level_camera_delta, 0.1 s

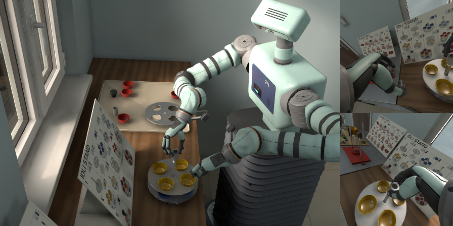R 63 888 1005, 15 92 -35, -91 0 -41, 19, tips 13 24 104, 18 55 105, 3 56 105. L 141 837 852, -22 93 30, 86 4 50, 26, tips 14 -13 91, 13 -66 91, 5 -36 62. Base. Camera 1070, 3 58 81, 100 -5 0

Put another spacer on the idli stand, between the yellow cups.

R499513500499500500485t500507498i500497499m500497499 L500500500500500500501t500500500i499500500m500499499 B500500500
